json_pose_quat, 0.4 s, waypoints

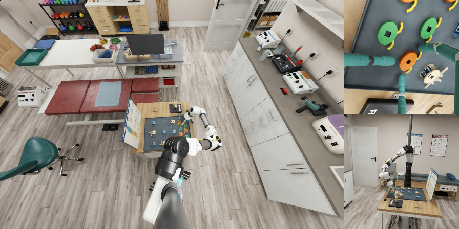R 89 -624 812, 35 15 -93, 85 37 38, 57, tips 0 -18 168, 37 21 200, -37 21 200. Base. Head -69 61. Camera -9 -73 2030, 17 -44 -88, -94 -35 0
{"arm": {"position": [0.089, -0.624, 0.812], "rotation": [0.106, 0.540, 0.819, 0.160], "gripper": 0.057, "thumb": [0.000, -0.018, 0.168], "index": [0.037, 0.021, 0.200], "middle": [-0.037, 0.021, 0.200]}, "base": [0.000, 0.000, 0.000], "head": [-1.208, 1.072]}

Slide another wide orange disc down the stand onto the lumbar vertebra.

{"arm": {"position": [0.089, -0.624, 0.810], "rotation": [0.106, 0.541, 0.819, 0.159], "gripper": 0.050, "index": [0.032, 0.019, 0.200], "middle": [-0.032, 0.018, 0.200]}}
